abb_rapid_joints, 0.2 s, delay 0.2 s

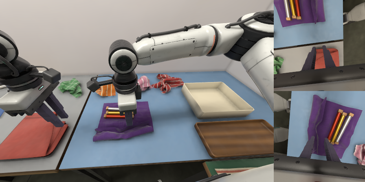R joints 108 23 -98 110 104 -83 2, 378 -50 76, 2 -1 -100, 99 -12 2, 36. L joints 127 43 -119 111 -65 80 -43, 414 194 108, 0 0 -100, -98 20 0, 24. Torso joints 212. Base. Head -15 42. Camera 151 -22 428, 72 -19 -67, -26 -97 0
T_ROB_R: MoveAbsJ [108.1,22.9,-98.4,110.4,104.2,-83.5,2.2], vmax, fine, tool0;
T_ROB_R: g_MoveTo 35.7;
T_ROB_L: MoveAbsJ [127.2,42.7,-118.9,110.9,-65.5,79.5,-42.5], vmax, fine, tool0;
T_ROB_L: g_MoveTo 24.0;
Set_torso [212.0];
Set_base [0.0,0.0,0.0];
Set_head [-15.1,42.0];

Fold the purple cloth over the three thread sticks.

T_ROB_R: MoveAbsJ [104.3,23.1,-101.5,111.9,100.0,-80.1,1.6], vmax, fine, tool0;
T_ROB_L: MoveAbsJ [127.2,42.7,-118.8,110.8,-65.4,79.6,-42.6], vmax, fine, tool0;
Set_torso [211.1];
